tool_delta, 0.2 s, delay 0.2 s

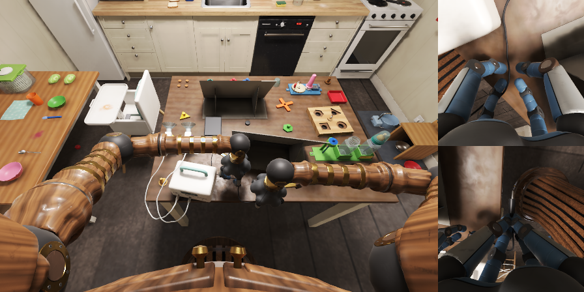R 181 805 241, -1 100 0, -63 0 -78, 0, tips 0 -7 182, 9 2 183, 0 13 182, -9 3 183. L 72 864 378, 0 100 0, -22 0 97, 33, tips 0 27 179, 25 0 178, 0 -26 180, -24 0 180. Base. Head 0 57. Camera 937, 0 84 54, 100 0 0

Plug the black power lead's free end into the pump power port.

R500500500500500500499t500519490i475498486m500476485r526498486 L500500500500500500499t500499500i501500501m500500499r499500499 B500500500 E499500
